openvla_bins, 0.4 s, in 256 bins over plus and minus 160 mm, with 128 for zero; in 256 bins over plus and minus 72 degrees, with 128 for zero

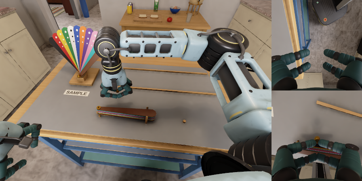R -73 20 496, 1 67 75, 99 -12 9, 4, tips 19 -9 109, 19 11 109, -19 5 107, -19 -6 107. L -304 177 342, 0 67 74, -11 73 -67, 28, tips 19 22 109, 19 -22 108, -19 -22 109, -19 23 109. Head -24 48. Camera 459, 0 -67 -74

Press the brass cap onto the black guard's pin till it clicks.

86 158 108 128 128 128 0 128 128 128 128 128 128 128 128 128 128 128 128 128 128 128 128 128 128 65 128 128 128 128 128 128 128 128 128 128 128 128 128 128
